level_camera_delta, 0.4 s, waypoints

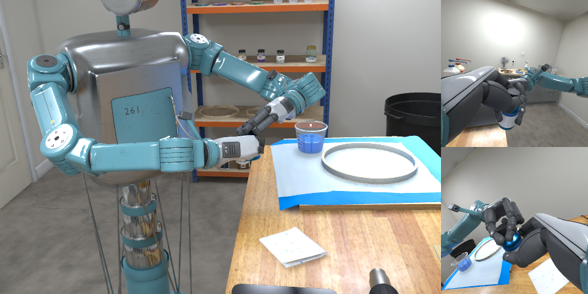R 61 400 1005, 34 36 87, 94 -14 -31, 17, tips 15 22 124, 17 62 126, 6 47 62. L 38 365 997, -82 54 -17, 0 30 95, 0, tips 26 -40 122, 18 -53 122, 6 -46 69. Camera 660, -1 37 93, 100 4 0

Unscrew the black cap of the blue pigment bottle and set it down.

R496492499504529512485t506550475i511447460m500498502 L500488498503472511500t496463478i507531480m500501508
